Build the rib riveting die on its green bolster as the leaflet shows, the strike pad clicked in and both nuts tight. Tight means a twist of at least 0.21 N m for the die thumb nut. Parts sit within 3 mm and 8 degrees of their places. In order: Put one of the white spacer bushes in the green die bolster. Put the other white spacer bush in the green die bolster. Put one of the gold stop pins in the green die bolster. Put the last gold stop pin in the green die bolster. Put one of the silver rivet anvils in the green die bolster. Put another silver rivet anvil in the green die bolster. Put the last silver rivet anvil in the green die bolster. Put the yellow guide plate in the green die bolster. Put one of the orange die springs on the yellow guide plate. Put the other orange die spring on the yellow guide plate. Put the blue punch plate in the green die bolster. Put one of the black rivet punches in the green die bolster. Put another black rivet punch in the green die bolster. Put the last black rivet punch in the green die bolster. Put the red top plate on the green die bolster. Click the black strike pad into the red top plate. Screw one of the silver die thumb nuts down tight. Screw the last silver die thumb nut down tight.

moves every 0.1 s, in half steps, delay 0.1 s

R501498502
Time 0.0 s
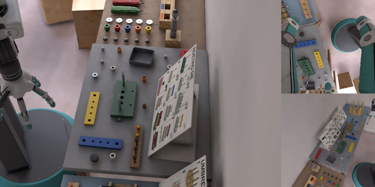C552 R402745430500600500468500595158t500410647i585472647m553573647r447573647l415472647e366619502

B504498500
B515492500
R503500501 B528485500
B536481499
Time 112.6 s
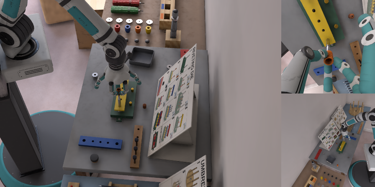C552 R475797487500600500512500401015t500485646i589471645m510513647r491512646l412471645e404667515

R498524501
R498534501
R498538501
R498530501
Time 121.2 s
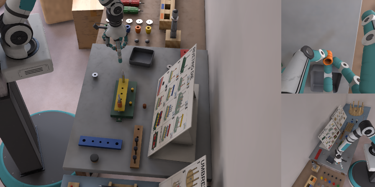C552 R467818571500600500588500547014t500484646i594470643m509512646r491512646l406470643e413673546

R479446392
R490444391500502500500
R506444392
R522444393498504501500i498500501l500500499
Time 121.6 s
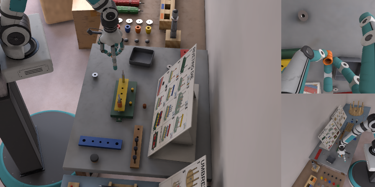C552 R465808551501600501589499545014t500484646i591470644m509512646r491512646l408470644e404667536

R538446398
R546448405498502501500
R545456417498502501500t500514492m494490494l503501501
R537468432498502501500
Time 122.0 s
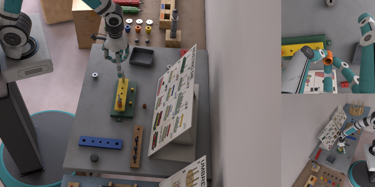C552 R474796528500600501590500543014t500484646i590470645m509512646r491512646l409471644e399665527

R523492457
R512512479
R504512491
hold
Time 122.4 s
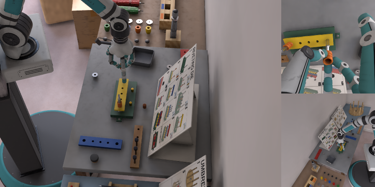C552 R478797522500600500590500543014t500484646i590470645m509512646r491512646l411471645e402666526

hold
hold
R498502501
R498506501
R499516498
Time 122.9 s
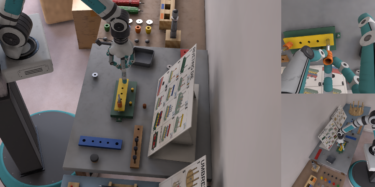C552 R478797522500600500590500543014t500484646i590470645m509512646r491512646l411471645e403666526

R499524498
R499532498
R497534499
R497528499
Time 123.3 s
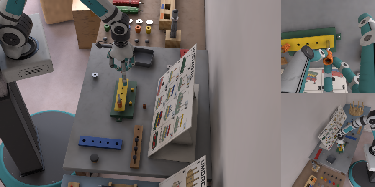C552 R478803522500600500590500543014t500484646i590470645m509512646r491512646l411471645e407668525

R497520499
R497510499
hold
hold
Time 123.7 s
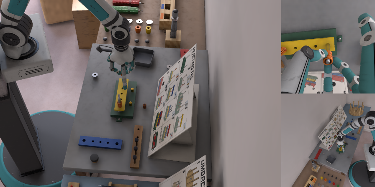C552 R478807522500600500590500543014t500484646i590470645m509512646r491512646l411471645e409669525

hold
R499512498
R499530498
R499544498
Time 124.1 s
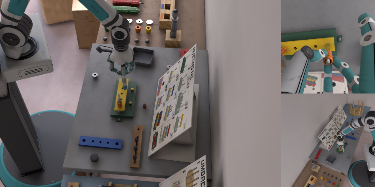C552 R478809522500600500590500543014t500484646i590470645m509512646r491512646l411471645e412670525

R497546499
R497538499
R497524499
R497510499
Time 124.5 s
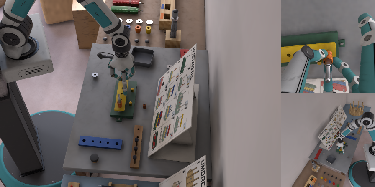C552 R478818522500600500590500543014t500484646i590470645m509512646r491512646l411471645e418673525

R497502499
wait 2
Rt500507496m497494497r503495497
Rt500499500m500499500r500499500
R500498500m500501500r500501500
Rm500501500r500501500
Rt500500499m501501499r500501499
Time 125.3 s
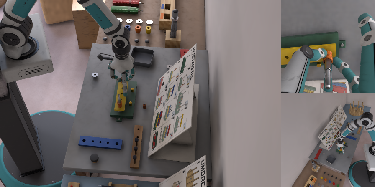C552 R478819522500600500590500543018t500482647i590470645m509513647r490513647l411471645e418674525

Rt500499499r499501499
Rt500495500i501500499m503504500r497504500l498499499
Rt500493500i512496493m504506500r496506500l489496494
Rt500495500i516495490r497505500l487496492
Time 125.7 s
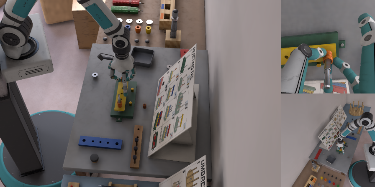C552 R478819522500600500590500543026t500478646i593470644m512517646r488517646l408470643e418674525

Rt500498500i516495490m502503500l484495490
Ri511497491l486496490
R497498499i508498493l490496492
R497488499l494498495
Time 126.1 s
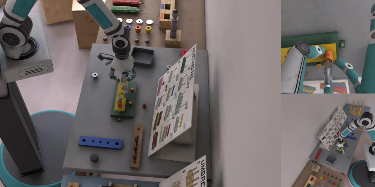C552 R478819522500600500590500543032t500476646i609465632m514519646r486520646l391465632e418674525

R497470499i504499497
R497446499
R499422498
R500410496500502500500
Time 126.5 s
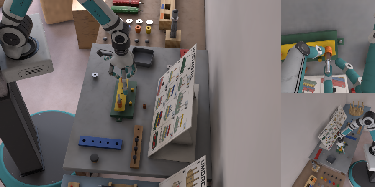C552 R478808522500600500590500543032t500476646i613463629m514519646r486520646l387464629e410669525

R500410491500506500500
R503430479500516500500t500496500m503504500r497503500
R507462461500528500500t500492500m505506500r495506500
R511496441501544502500t500490500m507509500r493509500
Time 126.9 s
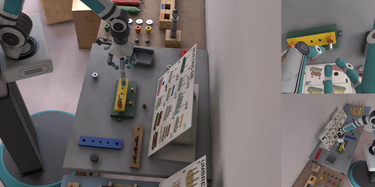C552 R478794518501600500595500532039t500472646i613464629m516522646r484522646l387464629e401665525

R513520424501556502500t500490500m507509500r493509500
R511530414500562500500
R501532412499564498500
R489532416497566499500
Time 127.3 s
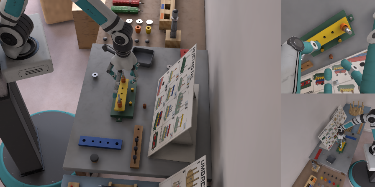C552 R481799500500600501599500487060t500462646i613464629m522531646r478530646l387464629e407668518

R479534419498566501500
R473534420500564500500
R466534419500564500500
R460534421497564499500
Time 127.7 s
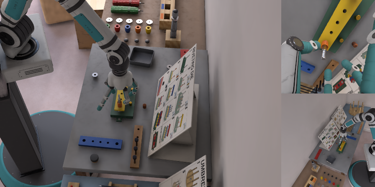C552 R475807483500600501581501442061t500462646i613464629m523531646r477531646l387464629e411671510

R457534423497564499500
R457534423498566501500
R456534421500566500500
R455536424500564500500
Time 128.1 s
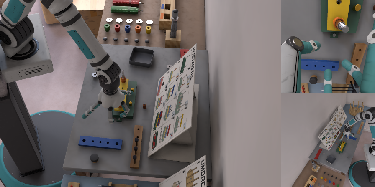C552 R466815466500600501544501410061t500462646i613464629m523531646r477531646l387464629e411674501

R455534424498564501500
R457532428498562501500
R462532434497556499500
R470532450497542499500
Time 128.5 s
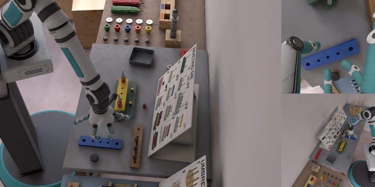C552 R459821452500600501504501400061t500462646i613464629m523531646r477531646l387464629e412677493

R482532473498522501500
R493524490498508501500
R497512499
hold
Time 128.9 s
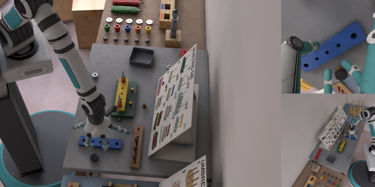C552 R455828446500600500489500401061t500462646i613464629m523531646r477531646l387464629e413682487

R498498501500500500500
hold
hold
R499510503
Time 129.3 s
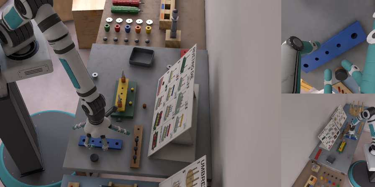C552 R455828446500600500489500401061t500462646i613464629m523531646r477531646l387464629e413682487

R499522503
R498528501
R498524501
R498514501
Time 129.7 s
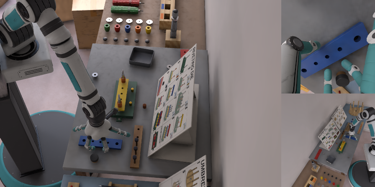C552 R455833446500600500489500401061t500462646i613464629m523531646r477531646l387464629e416685485

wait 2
Rt500501500m499499500r501500500
Rt500504500m497497500r502497500
R498500501
Rt500504500m498497500r502497500
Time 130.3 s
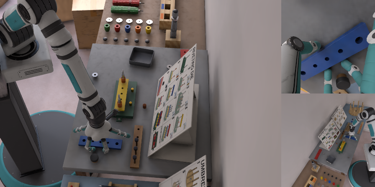C552 R455834446500600500489500401056t500464646i613464629m521529646r478530646l387464629e416685484

Rt500504500m498497500r502497500
Rt500504500m498497500r502497500
Rt500499500m498497500r502497500
Rm498497500r502497500
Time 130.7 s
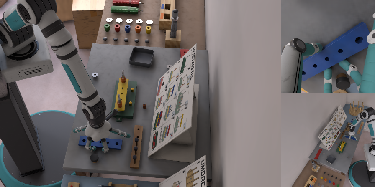C552 R455834446500600500489500401049t500468646i613464629m519527646r481526646l387464629e416685484

Rm498497500r500501500
Rm497497500
Rt500507498i499500501m497496498r504495498l501500501
Rt500515494i496501504m493490495r508488495l504501503
Rt500521490i493502506m489485491r511484492l506502505
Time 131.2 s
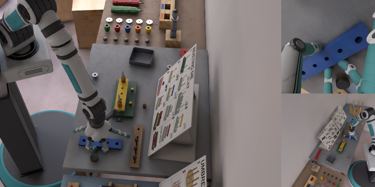C552 R455834446500600500489500401044t500469646i612464630m517524646r483524646l389464631e416685484

Rt500519491i493502506m490485492l506502505
Rt500519491i494502505m492485493l506502505
Ri494502505m494485493r507485493l506502505
Ri494502505r506485493l506502504
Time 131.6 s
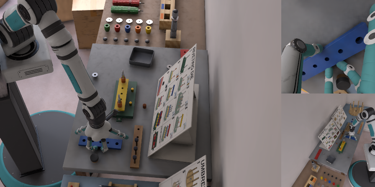C552 R455834446500600500489500401041t500469645i604466637m514524645r485524645l396466637e416685484

Rm495485493l506502504
Rl506502504
R499498503m496484493l507502504
hold
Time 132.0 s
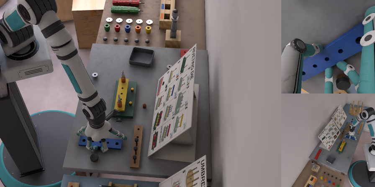C552 R455834446500600500489500401041t500469645i600468640m514524645r485524645l404469642e416685484

hold
R499482503r505484493l504502502
R499464503
R499444503m496484493r504484493l504502502
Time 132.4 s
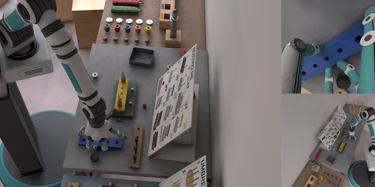C552 R455831446500600500489500401041t500469646i600468640m515523645r486523645l407470643e415684486

R498430501
R500426500
R500428504500498500500t500521490r502484493l503501501
R501432511500492500500
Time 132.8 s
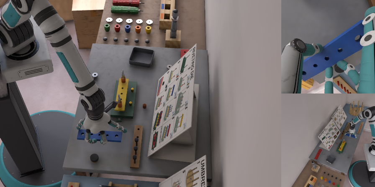C552 R456817447500600500489500401041t500469646i600468640m516522645r486523645l409470644e408676492

R504432516500488500500
R509436527500480500500m497485494
R513440536500472500500
R516448550502462499500r501483493
